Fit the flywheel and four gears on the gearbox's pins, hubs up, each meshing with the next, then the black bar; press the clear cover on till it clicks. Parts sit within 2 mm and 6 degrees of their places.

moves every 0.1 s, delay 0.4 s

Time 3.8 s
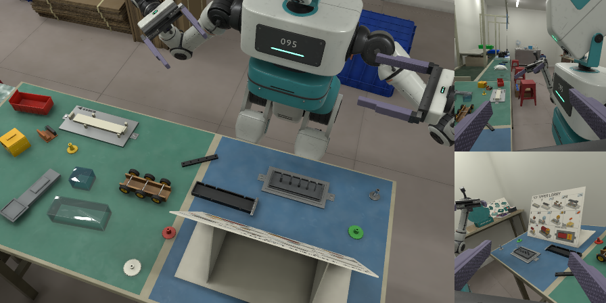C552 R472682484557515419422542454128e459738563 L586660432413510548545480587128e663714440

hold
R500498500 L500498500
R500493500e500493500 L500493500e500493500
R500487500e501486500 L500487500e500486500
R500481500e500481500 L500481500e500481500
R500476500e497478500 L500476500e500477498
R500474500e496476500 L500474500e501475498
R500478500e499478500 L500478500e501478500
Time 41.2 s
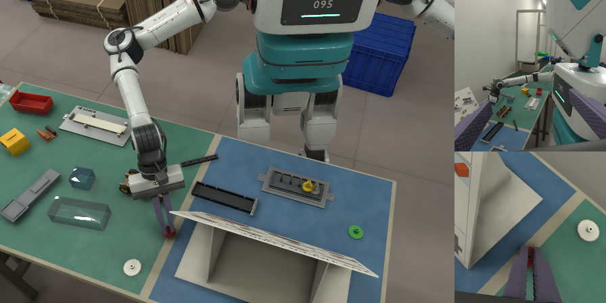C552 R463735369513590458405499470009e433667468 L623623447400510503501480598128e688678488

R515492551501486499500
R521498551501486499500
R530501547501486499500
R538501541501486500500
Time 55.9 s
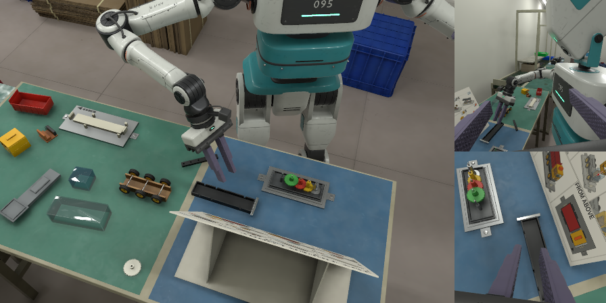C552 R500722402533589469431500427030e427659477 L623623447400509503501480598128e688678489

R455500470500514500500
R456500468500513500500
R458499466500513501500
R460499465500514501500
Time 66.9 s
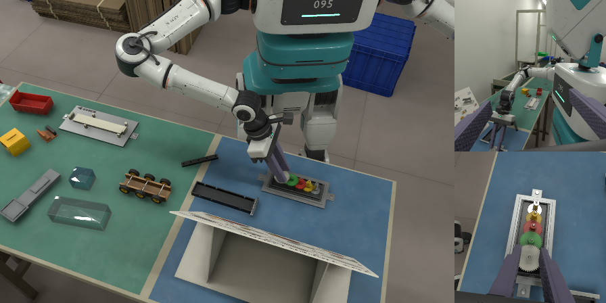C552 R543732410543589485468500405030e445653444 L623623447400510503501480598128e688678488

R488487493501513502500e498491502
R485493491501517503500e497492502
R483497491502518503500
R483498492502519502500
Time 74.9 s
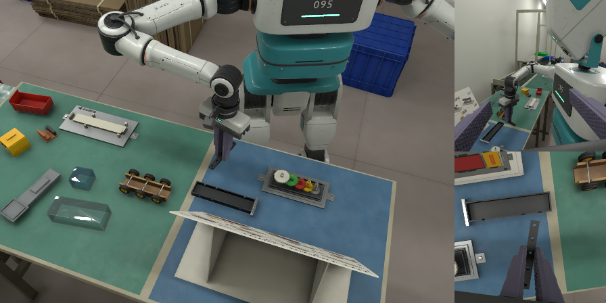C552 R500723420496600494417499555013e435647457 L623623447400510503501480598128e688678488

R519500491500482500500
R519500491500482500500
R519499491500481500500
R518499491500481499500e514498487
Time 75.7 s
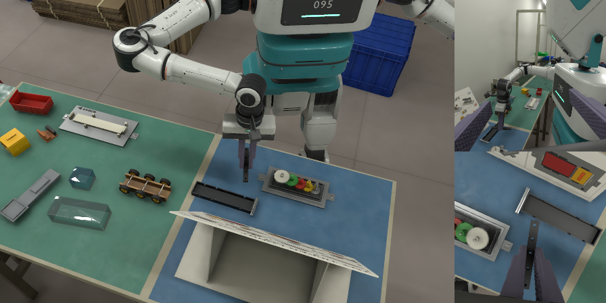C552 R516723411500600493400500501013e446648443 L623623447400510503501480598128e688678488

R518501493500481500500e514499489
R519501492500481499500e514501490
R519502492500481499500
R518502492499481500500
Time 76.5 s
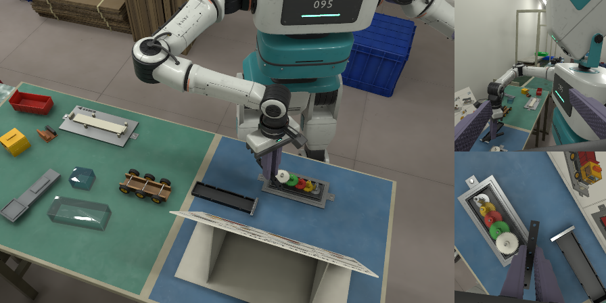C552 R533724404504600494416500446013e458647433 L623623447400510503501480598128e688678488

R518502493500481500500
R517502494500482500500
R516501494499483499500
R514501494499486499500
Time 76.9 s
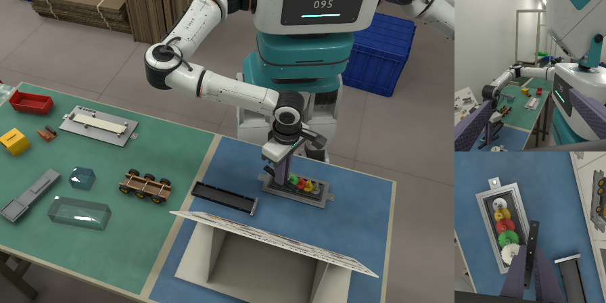C552 R541725401505600495435500424013e466648428 L623623447400510503501480598128e688678488

R511501495500489500500
R508500497500492500500
R505500498500494500500
R502500499
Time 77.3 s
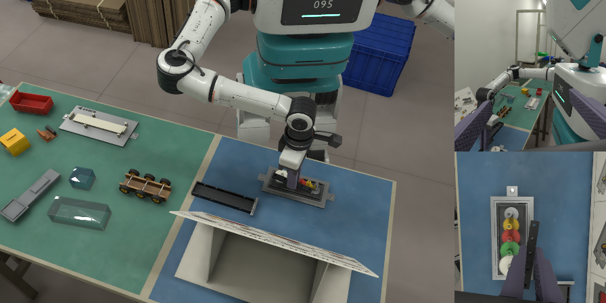C552 R548726398507600497457500410013e472649425 L623623447400510503501480598128e688678488

hold
hold
R503500509
R506501518
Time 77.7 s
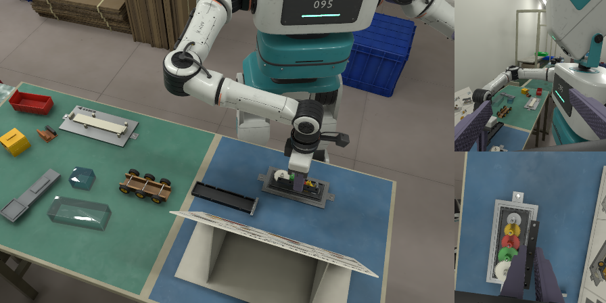C552 R551726397507600498468500405013e476649424 L623623447400510503501480598128e688678488

R507502520
R506503518500499500500
R504504512
R502505507
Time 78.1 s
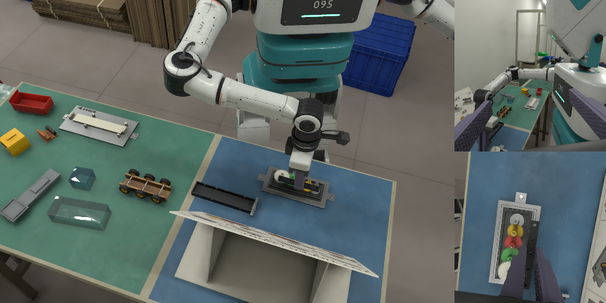C552 R552726400507600498468500405013e476649424 L623623447400510503501480598128e688678488

R501506503
R500506501
R500506499
R500506499
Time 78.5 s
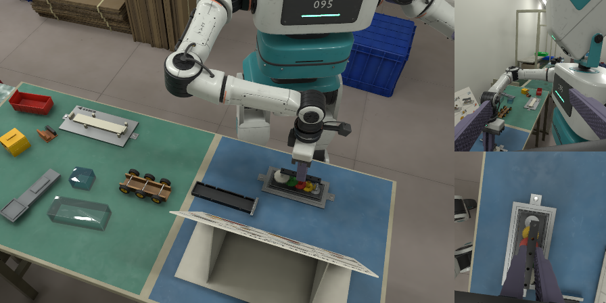C552 R554727406507600497468500405013e477650424 L623623447400510503501480598128e688678488

R500505500
R500504500
hold
hold
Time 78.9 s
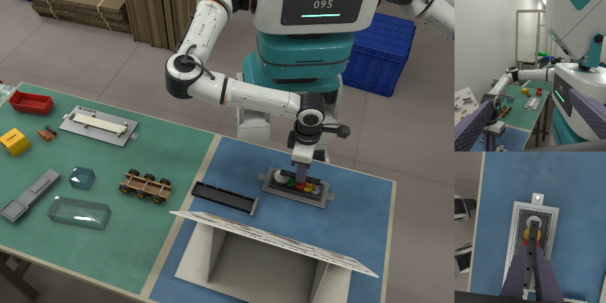C552 R554730407507600498468500405013e477652424 L623623447400510503501480598128e688678488

R500501500500500500521
hold
hold
hold
hold
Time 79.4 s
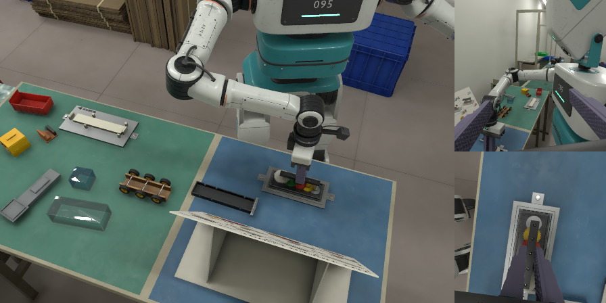C552 R554731407507600498468500405013e477652424 L623623447400510503501480598128e688678488

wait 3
R499487500500501500540
R496475501500502500540
R485479504500507500540
R473489506500514500533
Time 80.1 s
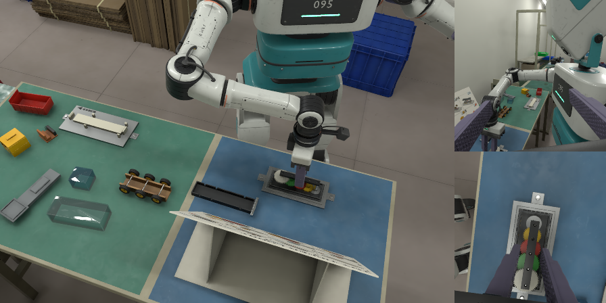C552 R554732407507600498468500405034e477653424 L623623447400510503501480598128e688678488

R466496505500517499500e467494514
R463498504499518499500
R462499504499519499500
R462500503500519499500
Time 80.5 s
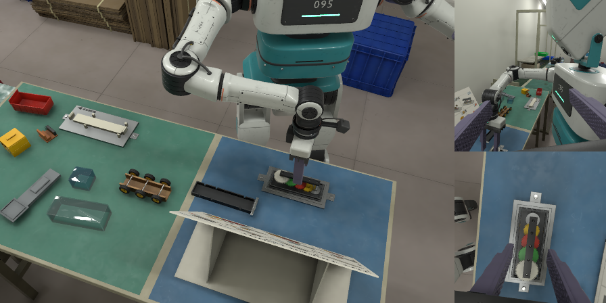C552 R551724407507600497464500407066e474649425 L623623447400509503501480598128e688678488

R462501502500519499500
R461501501499519500500
R461500501499518500500
R461500500499518500500
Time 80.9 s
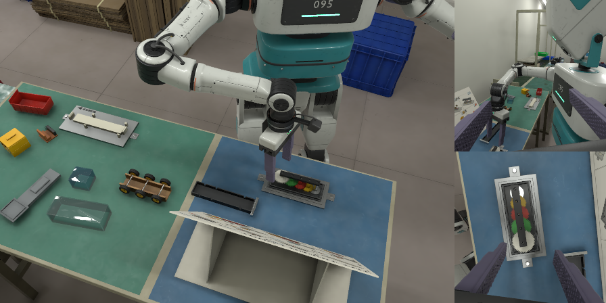C552 R536723409507600494440499420077e459647432 L623623447400509503501480598128e688678488

R461500499499519500500
R461500499499519500500
R462500499499518499500
R462500498499518500500
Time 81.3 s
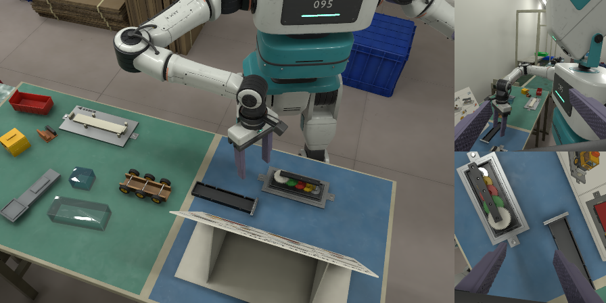C552 R519723410507599491419500441077e445647444 L623623447400509503501480598128e688678488

R461500498499519500500
R461500498499519500500
R461500497499519500500
R461500497499519501500
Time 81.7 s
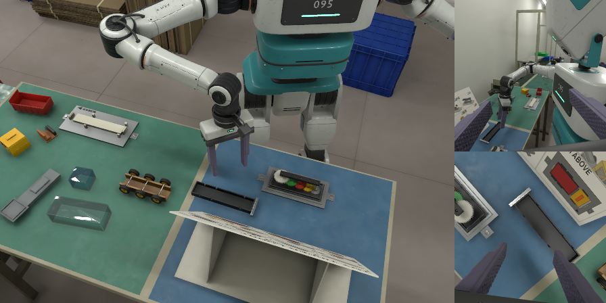C552 R502723409505599487406500466077e435647457 L623623447400509503501480598128e688678488

R461500497499518501500
R461499496499518500500
R461499496499519500500
R461500496498519501500
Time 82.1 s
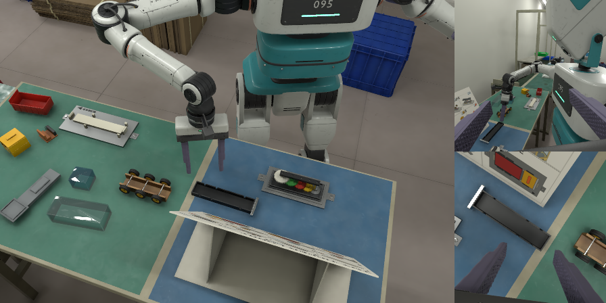C552 R485723408501599485400500494077e429646468 L623623447400509503501480598128e688678488

R462500496498519501500
R462500496499519501500
R462500496499518501500
R461500495499518501500
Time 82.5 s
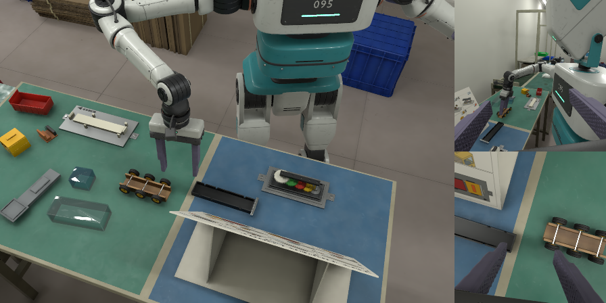C552 R467723407497599484403500523077e426645477 L623623447400509503501480598128e688678488

R462499495499519501500
R462498495499519501500
R462497494499519502500
R462497494499519502500
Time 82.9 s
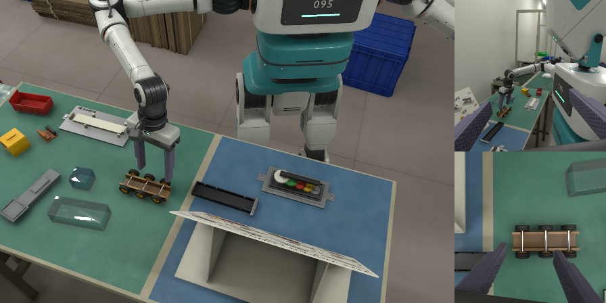C552 R451723405491598484413500549077e424644483 L623623447400510503501480598128e688678488

R463497493499518502500
R463496492499518502500
R464495491499518501500
R464495491499519501500e503497486 Le500500500
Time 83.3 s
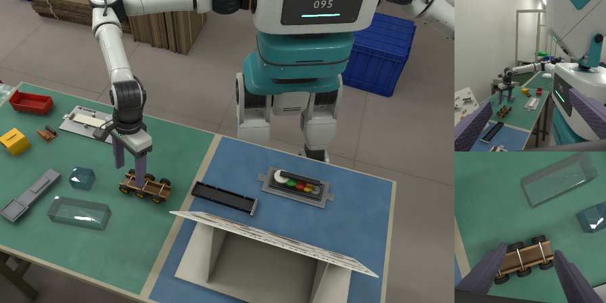C552 R434722402485598486431500572077e424644483 L623623447400510503501480598128e688678488

R465495490499519502500
R465495488499519502500
R467497487500518502500
R470496483500518502500
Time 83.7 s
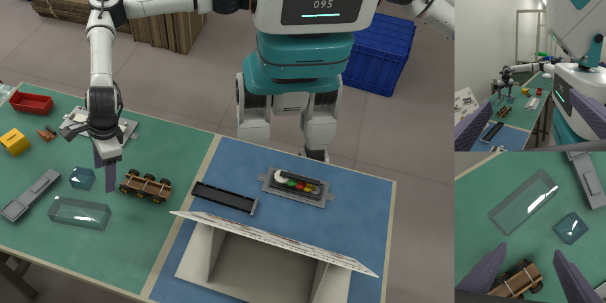C552 R418720399480598490454500589077e425645480 L623623447400510503501480598128e688678489

R482497477500518502500
R495497474500518502500
R509498478500516502500
R517499486500513502500
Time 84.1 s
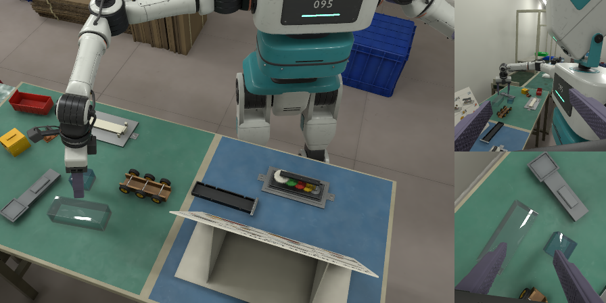C552 R402718394477597496481500598077e428644471 L623623447400510503501480598128e688678489

R517499492500510502500
R513500495500507501500
R508500497
hold
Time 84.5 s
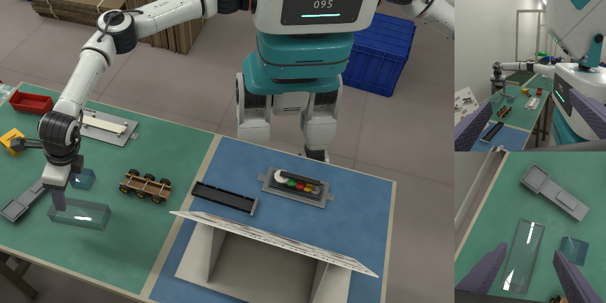C552 R399717384475597503507499600077e436645455 L623623447400510503501480598128e688678489

R500500500500500500500
hold
R500502500
R499510500
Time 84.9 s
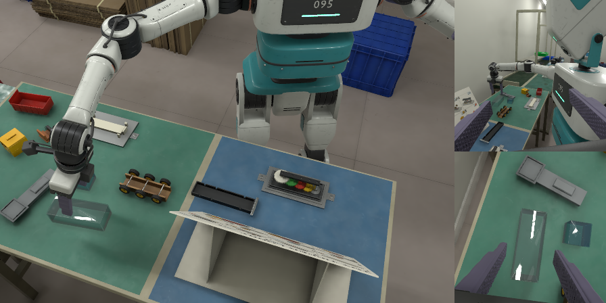C552 R405717382473596506518499598077e438645451 L623623447400510503501480598128e688678489

R497518500
R495525500499500501500
R493528501
R492527502
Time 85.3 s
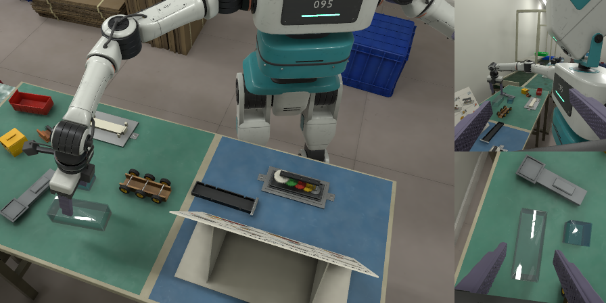C552 R405717382473596506519499598077e438645451 L623623447400510503501480598128e688678488

R493524501
R495519501
R496513501
R498507500
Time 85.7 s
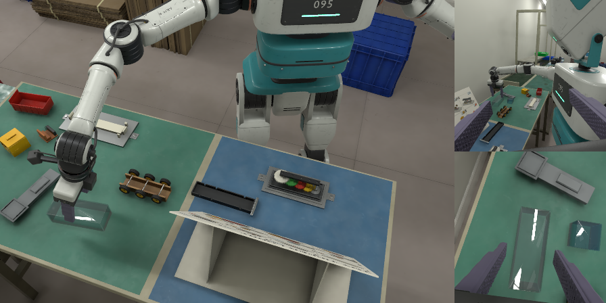C552 R403727382473596505519500598077e439649450 L623623447400510503501480598128e688678488

hold
hold
hold
R500499500500500500460
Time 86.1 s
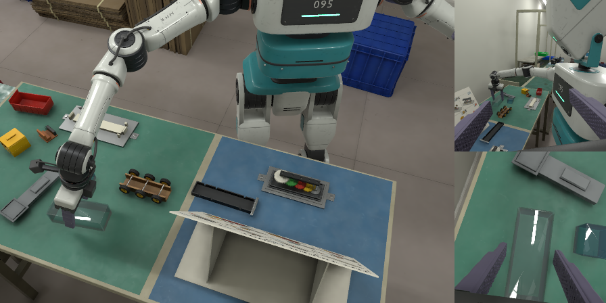C552 R400736382473596505519500598077e441653449 L623623447400510503501480598128e688678488

R500499500500500500460
R500500500500500500460
hold
R500500500500500500460
R500500500500500500490
